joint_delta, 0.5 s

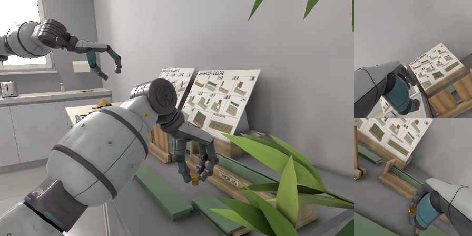R joints 28 22 -14 114 14 -86 21, 663 -217 56, 1 0 -100, 100 0 1, 20, tips 21 35 153, 30 76 155, 6 75 154. L joints 74 82 -62 143 29 -65 72, 575 298 335, 43 1 -90, -90 0 -43, 40, tips 21 -28 153, 30 -88 155, 6 -88 154. Torso joints 540. Base. Camera 347 -731 342, 45 87 -21, 88 -47 -4

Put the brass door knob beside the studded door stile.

R492500499493498514499485t502515496i499490497m500497499 L500499500500500499500500t500500500i500500500m500500500 B500500500
